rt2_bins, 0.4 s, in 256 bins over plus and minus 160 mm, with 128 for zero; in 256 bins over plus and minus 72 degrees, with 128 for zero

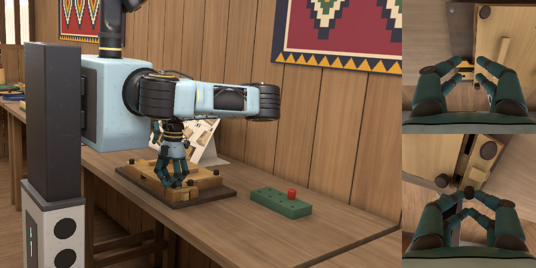R 246 -29 880, -5 -5 -100, 39 -92 3, 13, tips 18 -14 130, 19 15 130, -19 4 128, -19 -5 128. L 381 299 934, 0 0 -100, 0 -100 0, 25, tips 18 20 131, 19 -21 131, -19 -21 131, -19 21 131. Base. Camera -428 -1058 1313, 59 78 -22, 80 -59 6

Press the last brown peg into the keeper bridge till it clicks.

0 128 128 122 128 128 128 255 128 129 127 128 128 128 128 127 126 128 129 127 128 128 128 128 128 128 198 128 128 128 128 128 128 128 128 128 128 128 128 128 128 128
